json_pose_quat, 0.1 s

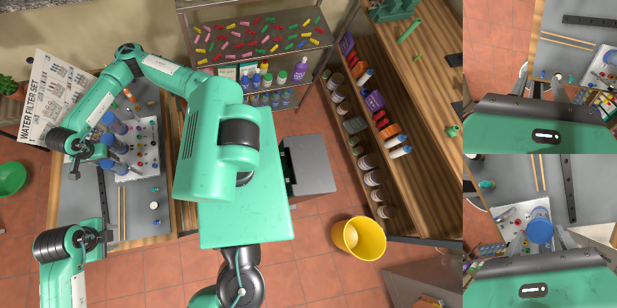R 548 -164 1067, 0 0 -100, 100 8 0, 69. L 465 119 1130, 0 0 -100, 11 -99 0, 50. Base. Camera 73 113 1836, -2 -31 -95, -99 10 -1
{"right": {"position": [0.548, -0.164, 1.067], "rotation": [0.001, -0.679, -0.734, -0.002], "gripper": 0.069}, "left": {"position": [0.465, 0.119, 1.130], "rotation": [0.000, -0.999, -0.054, 0.002], "gripper": 0.050}, "base": [0.000, 0.000, 0.000]}

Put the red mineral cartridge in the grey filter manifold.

{"right": {"position": [0.551, -0.178, 1.094]}}
